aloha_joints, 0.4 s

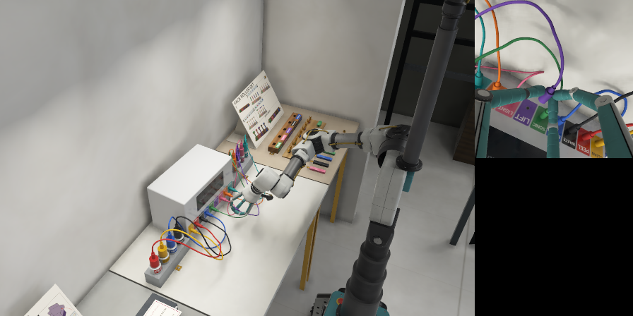R joints 68 12 -90 103 37 -93 3, 610 90 944, 50 -4 -87, 8 100 0, 6, tips 0 -20 198, 3 2 199, -4 1 200. Torso joints 431. Base. Camera -20 1346 2341, 35 -71 -62, -90 -44 0
[1.183, 0.213, -1.563, 1.790, 0.650, -1.624, 0.060, 0.03, 0.000, -0.020, 0.198, 0.003, 0.002, 0.199, -0.004, 0.001, 0.200, 0.431, 0.000, 0.000, 0.000]

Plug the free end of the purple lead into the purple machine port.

[1.170, 0.209, -1.571, 1.660, 0.627, -1.521, 0.011, 0.16, 0.000, 0.000, 0.192, -0.026, -0.015, 0.183, 0.026, -0.015, 0.183, 0.431, 0.000, 0.000, 0.000]
